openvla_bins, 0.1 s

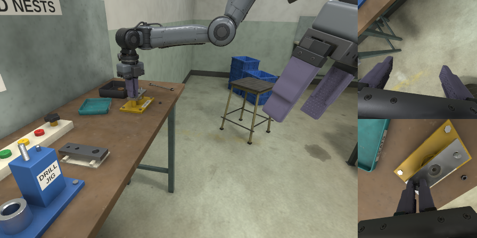R -188 -105 831, -2 89 46, 69 -32 65, 12. L 165 -15 285, -32 80 50, 82 -3 57, 94. Camera 364, 2 -89 -46

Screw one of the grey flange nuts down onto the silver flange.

128 128 128 127 164 147 0 128 128 128 128 128 128 255
